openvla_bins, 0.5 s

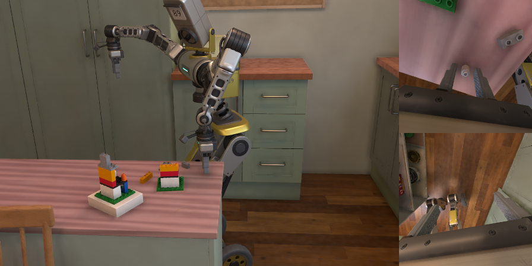R -421 -303 2136, 3 93 36, -31 -33 89, 110. L 24 134 1620, 3 93 36, -10 -36 93, 35. Base. Camera 725, -3 -93 -36

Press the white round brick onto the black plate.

128 128 128 128 128 128 255 128 128 128 128 128 127 0 128 128 128
